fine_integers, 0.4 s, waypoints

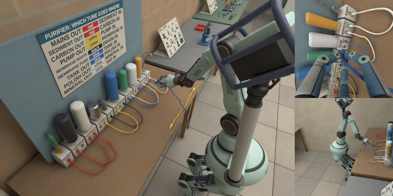R 494 -164 974, 85 -12 -51, -46 29 -84, 3, tips 0 -10 148, 7 6 146, -7 6 146. Base. Camera 48 754 1766, 37 -63 -68, -86 -51 0
49418,-16350,97442,-12660,18446,-8618,296,0,-1032,14786,663,594,14603,-677,626,14623,0,0,0

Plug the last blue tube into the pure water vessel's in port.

56604,-13029,88966,-12569,14182,-9797,0,0,-395,14496,341,248,14403,-363,187,14409,-7,-2,0
